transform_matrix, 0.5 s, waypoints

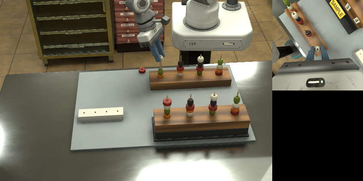R 429 -181 1038, 16 34 -93, 91 -42 0, 21. Camera 1651 -162 1930, -75 -7 -65, -6 100 -4
matrix: 0.384 0.910 0.158 0.429 0.843 -0.416 0.342 -0.181 0.376 0.002 -0.926 1.038; gripper: 0.021

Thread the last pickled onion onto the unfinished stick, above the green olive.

matrix: 0.385 0.910 0.156 0.429 0.843 -0.416 0.341 -0.180 0.375 0.000 -0.927 0.995; gripper: 0.019
